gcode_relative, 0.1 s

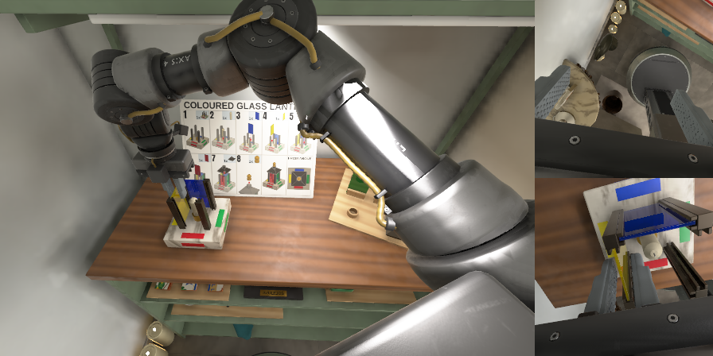R 548 48 140, 0 0 -100, -41 -91 0, 17. L 298 271 407, 16 7 -98, -13 -99 -9, 110. Base. Head -21 44. Camera 127 -30 539, 67 -26 -69, -37 -93 0

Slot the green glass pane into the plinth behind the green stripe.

T1 G91 G1 X0.0 Y0.0 Z7.0
